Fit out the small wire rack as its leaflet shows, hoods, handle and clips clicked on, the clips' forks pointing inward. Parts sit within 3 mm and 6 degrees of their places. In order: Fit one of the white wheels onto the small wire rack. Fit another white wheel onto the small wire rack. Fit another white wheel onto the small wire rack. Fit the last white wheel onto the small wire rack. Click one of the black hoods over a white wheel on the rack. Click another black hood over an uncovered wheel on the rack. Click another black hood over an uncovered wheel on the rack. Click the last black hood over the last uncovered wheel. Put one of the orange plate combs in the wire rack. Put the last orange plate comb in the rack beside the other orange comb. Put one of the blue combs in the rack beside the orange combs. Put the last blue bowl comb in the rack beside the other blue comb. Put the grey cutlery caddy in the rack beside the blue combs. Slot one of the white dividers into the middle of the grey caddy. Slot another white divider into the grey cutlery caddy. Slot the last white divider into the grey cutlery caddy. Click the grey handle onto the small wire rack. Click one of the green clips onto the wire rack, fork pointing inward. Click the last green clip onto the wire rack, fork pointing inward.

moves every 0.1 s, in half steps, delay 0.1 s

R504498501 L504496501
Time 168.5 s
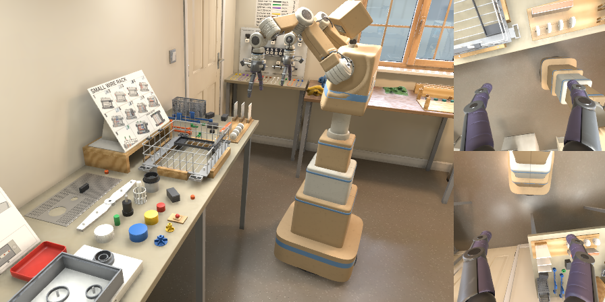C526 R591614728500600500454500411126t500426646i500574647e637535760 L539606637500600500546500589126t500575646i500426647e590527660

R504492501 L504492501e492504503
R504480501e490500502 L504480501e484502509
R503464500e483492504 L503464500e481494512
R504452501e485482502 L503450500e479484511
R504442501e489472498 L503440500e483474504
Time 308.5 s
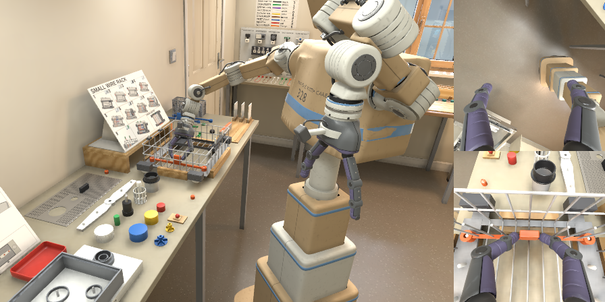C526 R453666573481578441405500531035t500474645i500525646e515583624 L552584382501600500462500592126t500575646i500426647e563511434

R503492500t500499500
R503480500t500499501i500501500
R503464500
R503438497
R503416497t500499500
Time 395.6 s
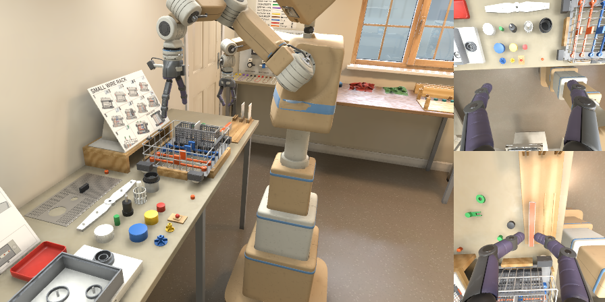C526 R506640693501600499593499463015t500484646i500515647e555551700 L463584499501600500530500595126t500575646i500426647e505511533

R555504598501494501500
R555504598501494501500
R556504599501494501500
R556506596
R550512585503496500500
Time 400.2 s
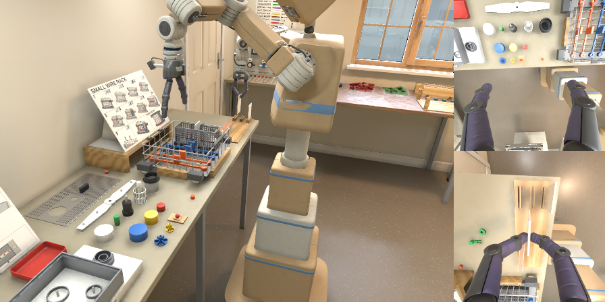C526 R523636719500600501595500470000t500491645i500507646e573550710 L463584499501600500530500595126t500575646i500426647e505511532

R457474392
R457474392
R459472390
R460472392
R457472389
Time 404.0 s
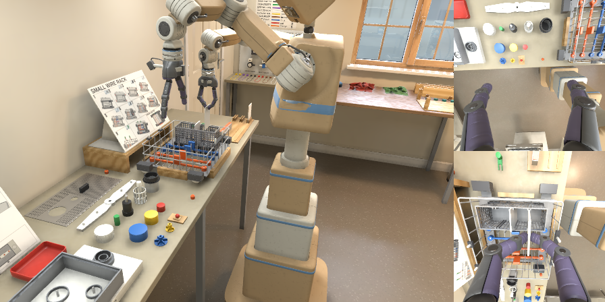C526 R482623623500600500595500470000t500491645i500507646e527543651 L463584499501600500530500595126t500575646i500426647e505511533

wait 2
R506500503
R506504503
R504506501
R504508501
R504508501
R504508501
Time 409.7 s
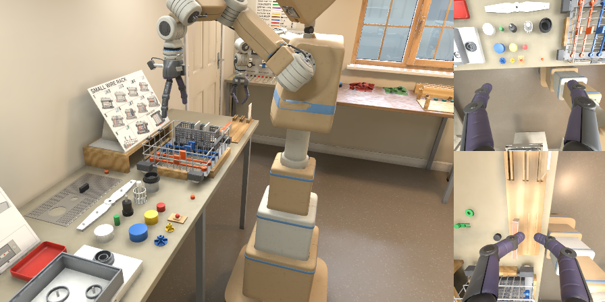C526 R525640703500600499595499470015t500484646i500515646e574553710 L463584499501600500530500595126t500575646i500426647e505511533

R552510592
R550512591
R544516577
R533520556
R520518531
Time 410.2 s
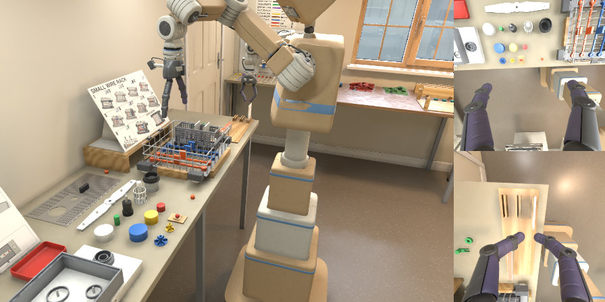C526 R538644728500600499595500470015t500484646i500515646e585555713 L463584499500600500530500595126t500575646i500426647e505511532

R508514512
R503508500
hold
hold
hold
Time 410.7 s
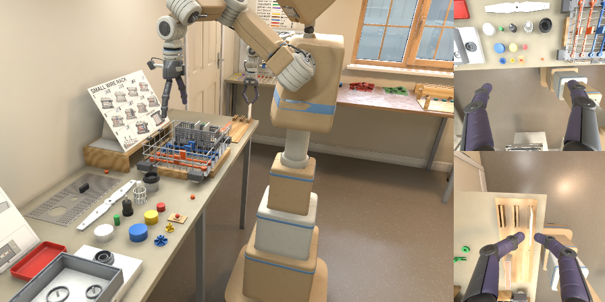C526 R540648732500600500596500470015t500484646i500515646e586557713 L463584499501600500530500595126t500575646i500426647e505511532

hold
R504500498500498500500
R507506501
R509512502501498501500
R506520500
R504520498
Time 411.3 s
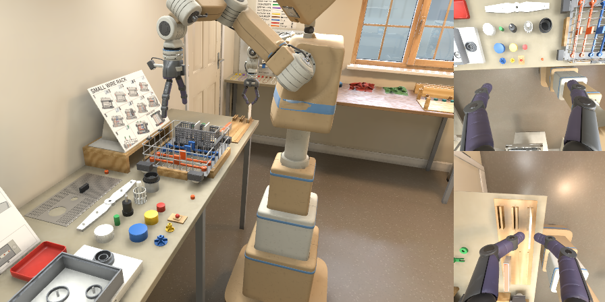C526 R541650733500600500596500472015t500484646i500515646e586557713 L463584499501600500530500595126t500575646i500426647e505511532

R503514497
R503508497
hold
hold
hold
Rt500506500i500496501
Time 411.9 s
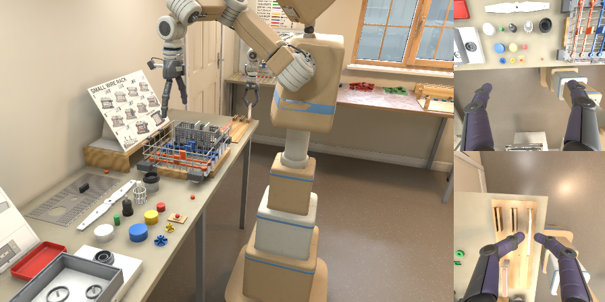C526 R541654733500600500596500472015t500484646i500515646e585559713 L463584499501600500530500595126t500575646i500426647e505511532

hold
Rt500506499i500496500
Rt500506500i500494500
Rt500506500i500494500
hold
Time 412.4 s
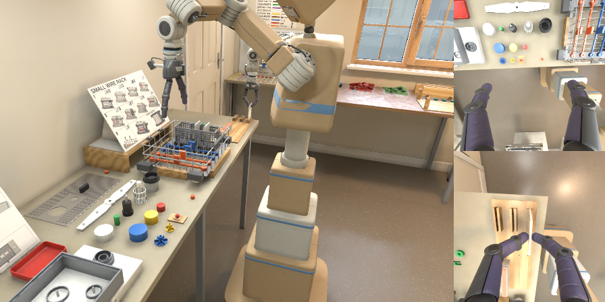C526 R541654733500600500596500472002t500492646i500511647e586559713 L463584499501600500530500595126t500575646i500426647e505511532

Rt500502499i500496498
Rt500506496i500490494
R501490496t500510494i500484491
R501476496i500484492
R498452493500502500500t500510495i500484493
R496426486t500510495
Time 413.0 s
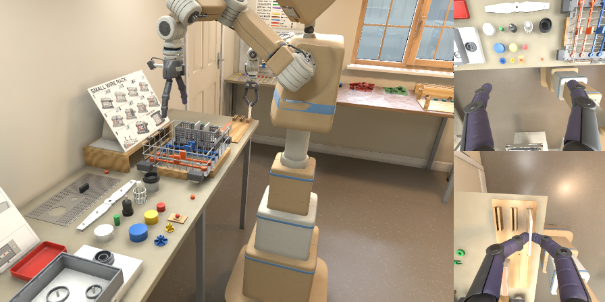C526 R541652733500600500596500472000t500493646i500509646e586558713 L463584499501600500530500595126t500575646i500426647e505511532

R490412467500508500500
R480418442499516499500
R469428418499522499500
R464444406499526499500
R460454397499528499500
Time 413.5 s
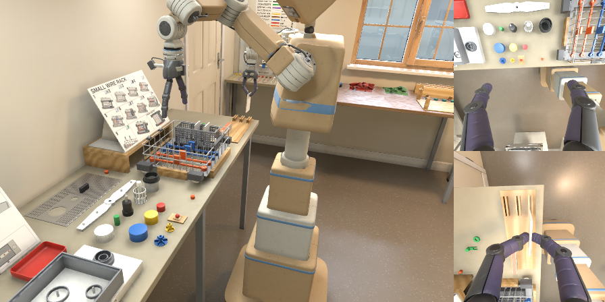C526 R537633723499600500593501462000t500494646i500509646e588552713 L463584499500600500530500595126t500575646i500426647e505511532

R462458396499530499500
R463458397499528499500
R462458396499528499500
R462460399499528499500
R464462403497528500500
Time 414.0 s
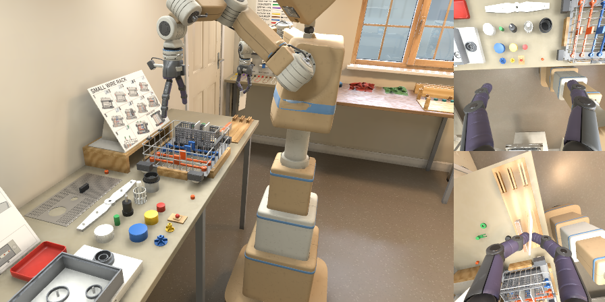C526 R526623698499600501580501440000t500494646i500509646e577543710 L463584499500600500530500595126t500575646i500426647e505511533

R470466419497522500500
R481476443499516499500
R490486467499508499500
hold
R501496496
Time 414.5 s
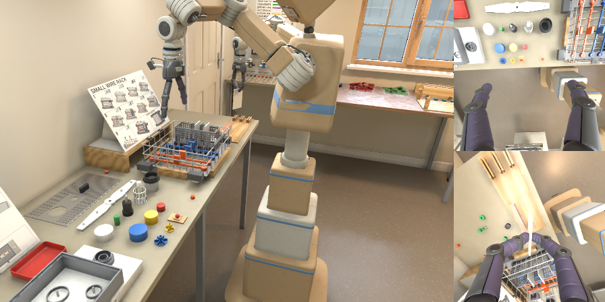C526 R519616681500600501569501427000t500494646i500509646e565537704 L463584499501600500530500595126t500575646i500426647e505511533

hold
hold
B501500503
B503501513
B506502527
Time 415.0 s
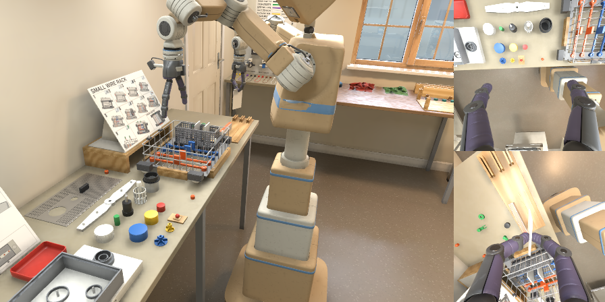C526 R519616680500600500569500428000t500494646i500509646e564537704 L463584499500600500530500596126t500575646i500426647e505511532

B509503542
B512504554
B515505565
B516506572
B517506576
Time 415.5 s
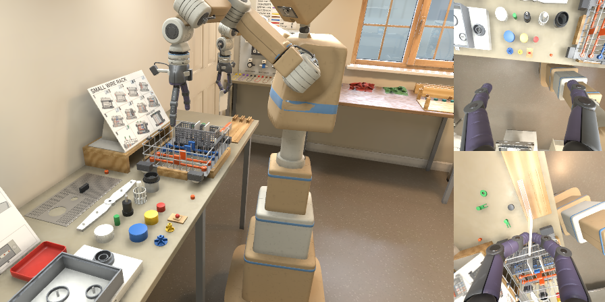C526 R497616668500600500580500440000t500494646i500509646e538537699 L471584481501600500514500599126t500575646i500426647e506511520

R505496497 B517506576
B517506573
B515506566
B513505557
B510504545
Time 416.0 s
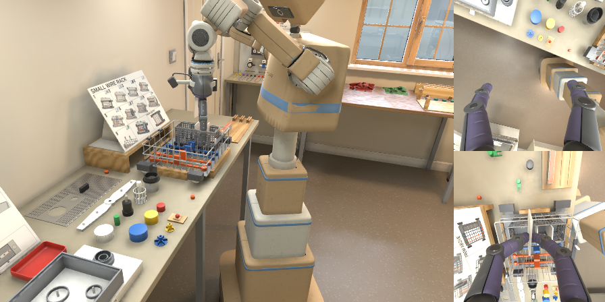C526 R466616642500600500593500462000t500494646i500509646e498537682 L490584453501600500488500599126t500575646i500426647e514511501

B507502531
B504501516
hold
hold
hold
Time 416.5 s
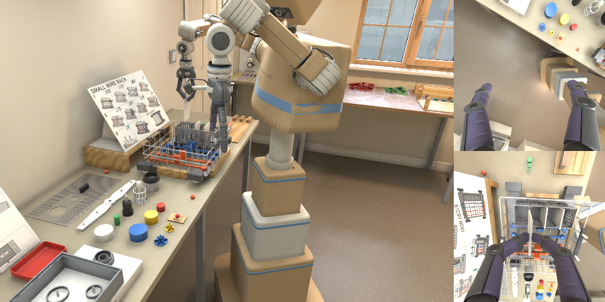C526 R456616629500600500596500472000t500494646i500509646e484537673 L499584445500600500478500598126t500575646i500426647e518511495

hold
hold
R503500497
R504510498
R504520498
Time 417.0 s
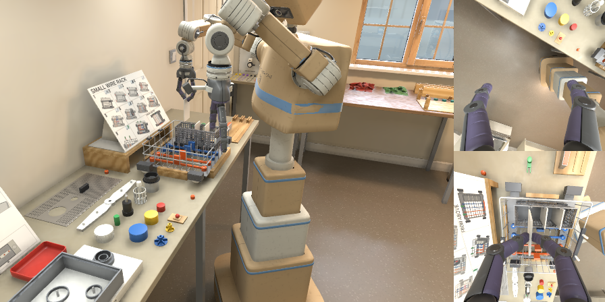C526 R456616630500600500596500472000t500494646i500509646e484537673 L498584445501600500478500598126t500575646i500426647e518511495

R504520498
R503516500
R503506500
R503502500
hold
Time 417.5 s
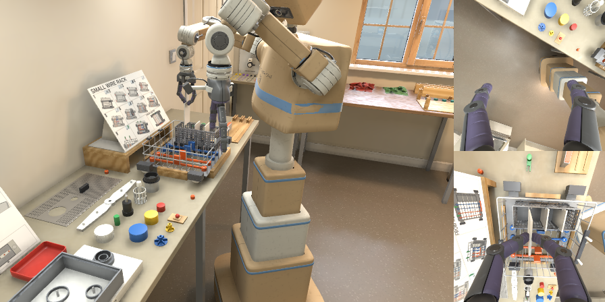C526 R457621630500600500596500472000t500494646i500509646e484540673 L498584445501600500478500598126t500575646i500426647e518511495

hold
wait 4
R507500501
R509504502
R507506504
R504506501
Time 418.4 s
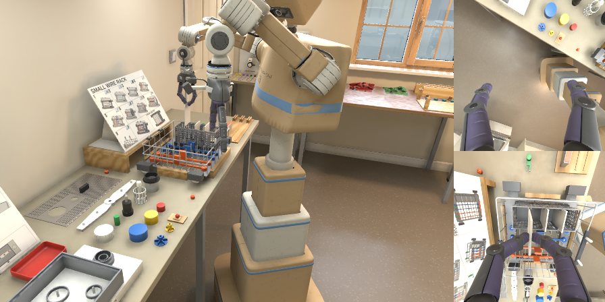C526 R457622630500600500596500472000t500494646i500509646e484540674 L498584445501600500478500598126t500575646i500426647e518511495

hold
hold
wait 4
R503498500
R504500501
R504502501
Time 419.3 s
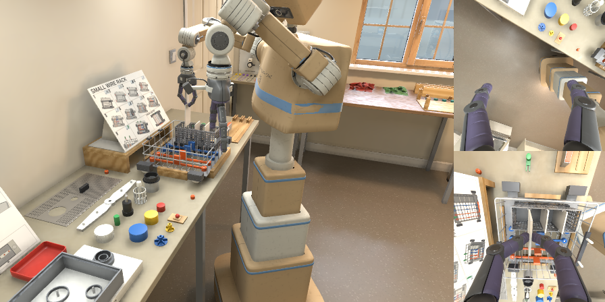C526 R457623630500600500596500472000t500494646i500509646e484541674 L498584445501600500478500598126t500575646i500426647e518511495

R503504500
R503506500
R503508500
R504508498
R503496500
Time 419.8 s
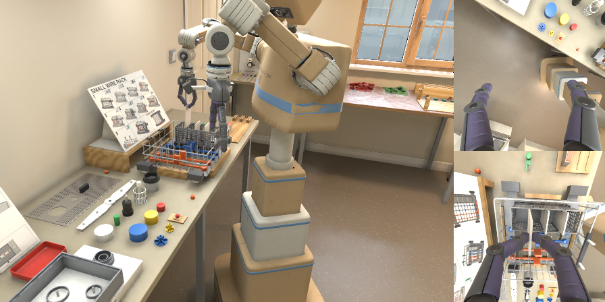C526 R457625630500600500596500472000t500494645i500509646e484542674 L498584445501600500478500598126t500575646i500426647e518511495

hold
hold
hold
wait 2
R503494500
R504490498
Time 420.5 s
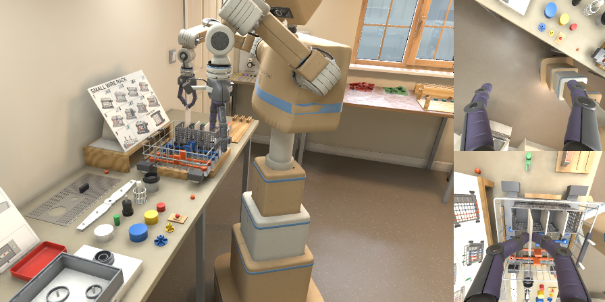C526 R457624630500600500596500472000t500494645i500509646e484542674 L498584445501600500478500598126t500575646i500426647e518511495

R504490498
hold
R503500500
R503504500
R503506500
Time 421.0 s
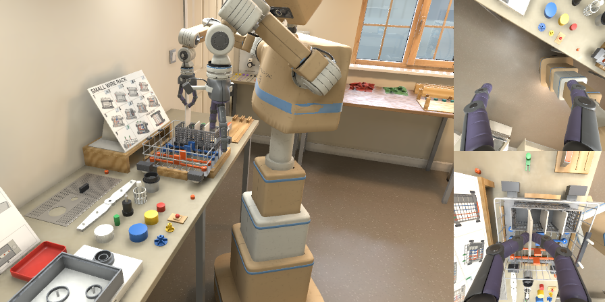C526 R458624630500600500596500472000t500494645i500509646e484541674 L498584445501600500478500598126t500575646i500426647e518511495

R503506500
R503506500
R503504500
R503502500
hold
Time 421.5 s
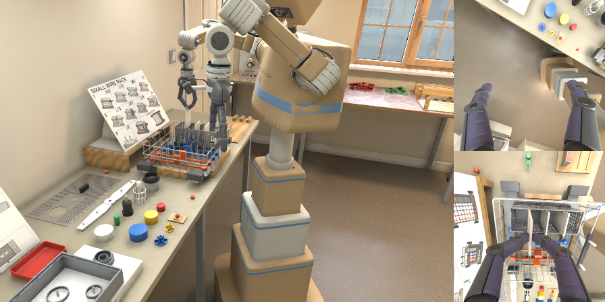C526 R457626630500600500596500472000t500494645i500509646e483543674 L498584445501600500478500598126t500575646i500426647e518511495

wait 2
R503494500
R503488500
R504484498
R504482498
R503480497
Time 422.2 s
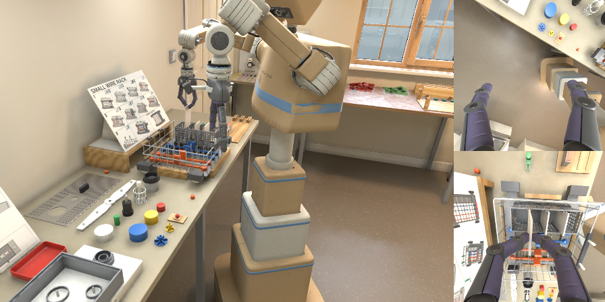C526 R458625630500600500596500472000t500494645i500509646e484542674 L498584445501600500478500598126t500575646i500426647e518511495

R500480494
R501482493
hold
hold
hold
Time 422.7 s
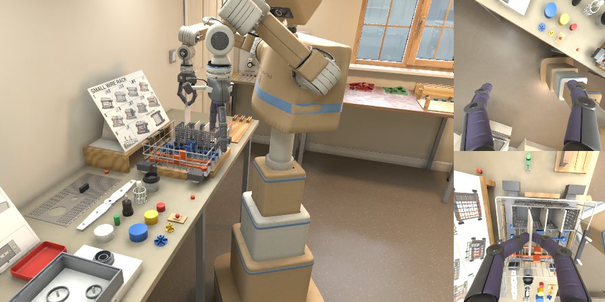C526 R457621629500600500596500472000t500494645i500509646e484540673 L498584445501600500478500598126t500575646i500426647e518511495

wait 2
R503498500
R503502503
R504504504
R504508504
R504506501
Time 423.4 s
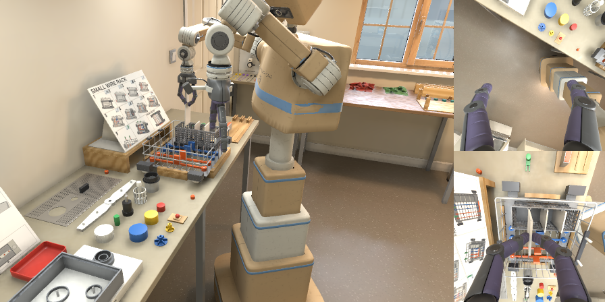C526 R457622630500600500596500472000t500494645i500509646e484541674 L498584445501600500478500598126t500575646i500426647e518511495

R503502500
hold
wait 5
R504500498
R504504498
R503506500
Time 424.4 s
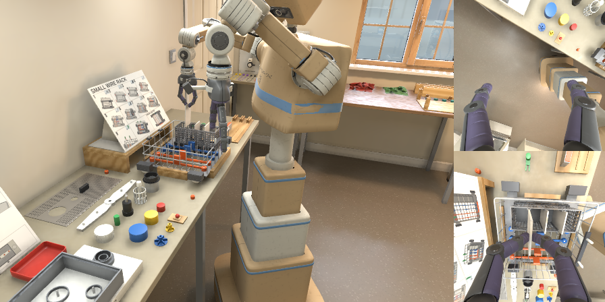C526 R458623630500600500596500472000t500494645i500509646e484541674 L498584445501600500478500598126t500575646i500426647e518511495

R503506500
R503506500
R503506500
R503504500
hold
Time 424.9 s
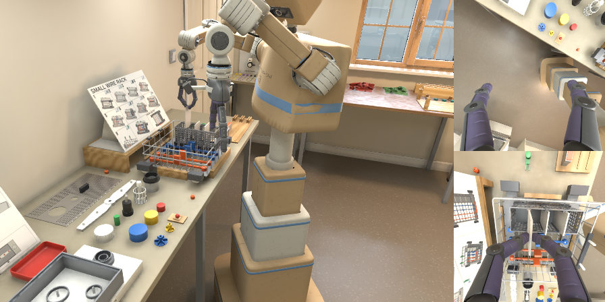C526 R458626630500600500596500472000t500494645i500509646e483543674 L498584445501600500478500598126t500575646i500426647e518511495

hold
R503498500
hold
R503494500
R503488500
R504484498
R504482498
R503482497
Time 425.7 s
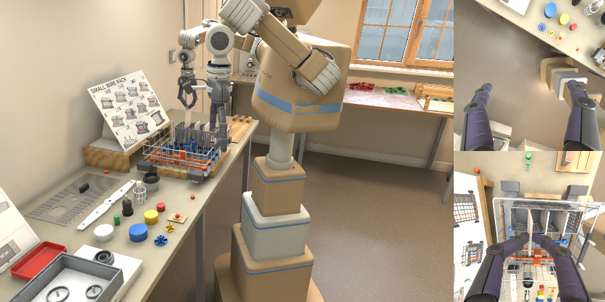C526 R458625630500600500596500472000t500494645i500509646e484542674 L498584445501600500478500598126t500575646i500426647e518511495

R500480494
R501484493
hold
R504496498
R503496500
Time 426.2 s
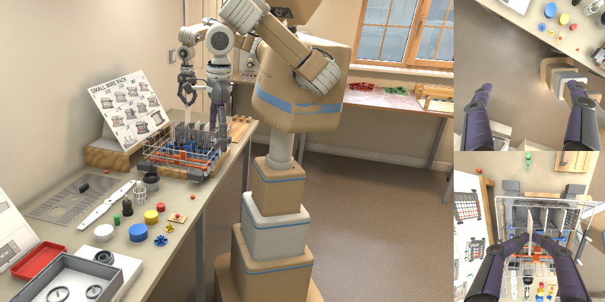C526 R457621629500600500596500472000t500494645i500509646e483541673 L498584445501600500478500598126t500575646i500426647e518511495

hold
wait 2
R504500504
R505502507
R504504504501500499500
R503506503
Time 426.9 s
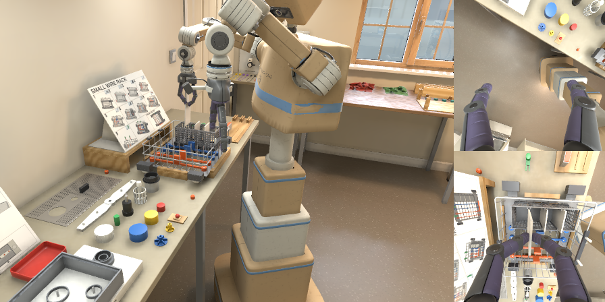C526 R458622630500600500596500472000t500494645i500509646e484541674 L498584445501600500478500598126t500575646i500426647e518511495

hold
hold
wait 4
R504498498
R504500498
R504504498
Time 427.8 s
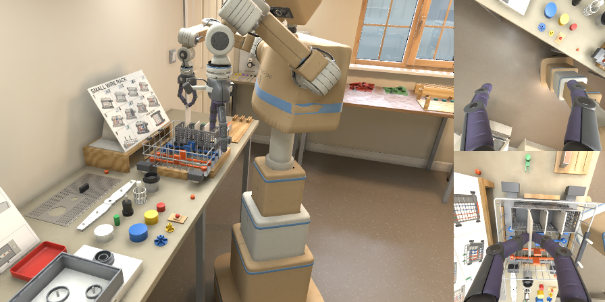C526 R458623630500600501596500472000t500494645i500509646e483542673 L498584445501600500478500598126t500575646i500426647e518511495

R504506498
R503506500
R501506499
R503496500
hold
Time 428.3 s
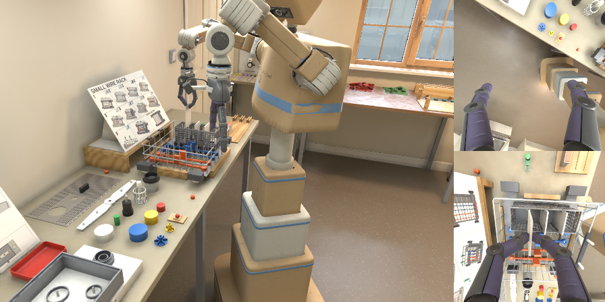C526 R458624630500600501596500472000t500494645i500509646e483542673 L498584445501600500478500598126t500575646i500426647e518511495

hold
hold
hold
hold
R503492500
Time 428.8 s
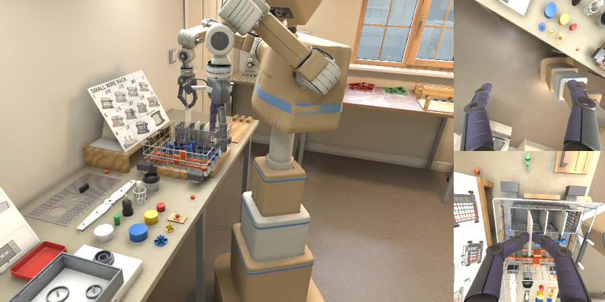C526 R458624630500600501596500472000t500494645i500509646e483542673 L498584445501600500478500598126t500575646i500426647e518511495

R501490499
R501490499
R503496500
R503502500
R503506500
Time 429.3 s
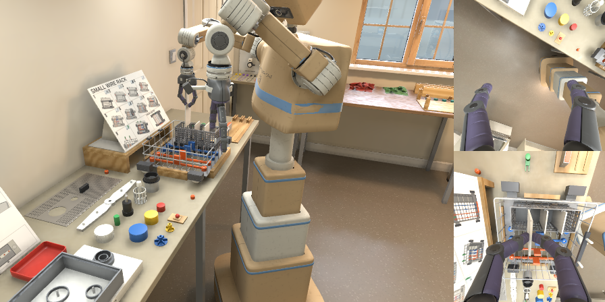C526 R458623630500600501596500472000t500494645i500509646e483542673 L498584445501600500478500598126t500575646i500426647e518511495

R503506500
R503506500
R504506498
R504504498
hold
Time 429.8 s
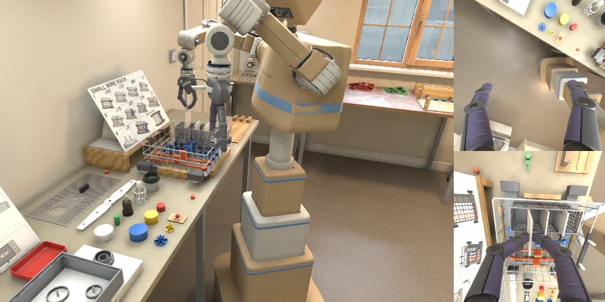C526 R458626630500600501596500472000t500494645i500509646e483543673 L498584445501600500478500598126t500575646i500426647e518511495

R503498500
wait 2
R503500500
R503510500
R500524500500500497500
R499540499501500496500
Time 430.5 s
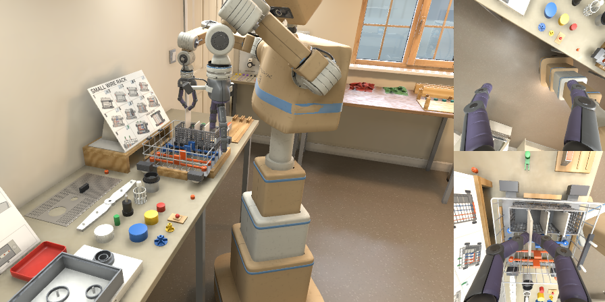C526 R458628630501600501596499472000t500494645i500509646e483544673 L498584445501600500478500598126t500575646i500426647e518511495

R497552497503500494500
R497554500501500496500
R497552500500500497500
R499544501
R501534501
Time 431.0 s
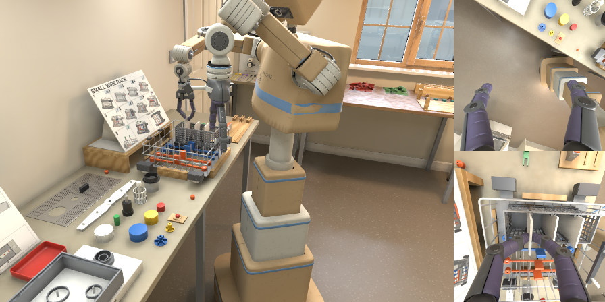C526 R456642630506600502596495472000t500494645i500509646e480551669 L498584445501600500478500598126t500575646i500426647e518511495

R501522501
R503514500
hold
hold
Rt500509496i500485493
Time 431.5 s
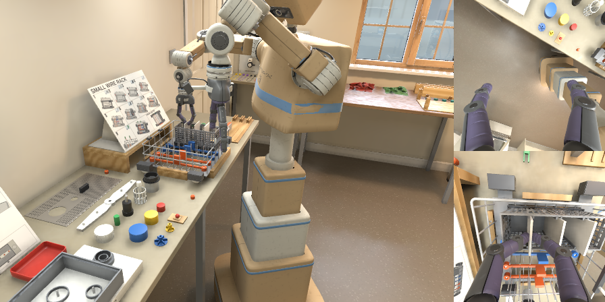C526 R456646630505600502596495472000t500494645i500509646e479554669 L498584445501600500478500598126t500575646i500426647e518511495

Rt500504498i500493497
Rt500499500i500501500
Rt500497500i500503500
Rt500496500i500504500
Rt500486500i500513500
Rt500485500
Rt500489500
Ri500504500
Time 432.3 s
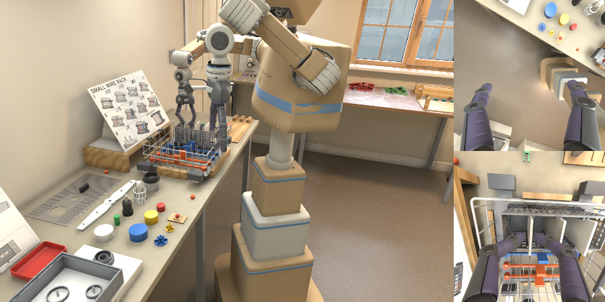C526 R456647630505600502596495472021t500481646i500519647e479554669 L498584445501600500478500598126t500575646i500426647e518511495

hold
hold
R503488500
R503474500
R509454505
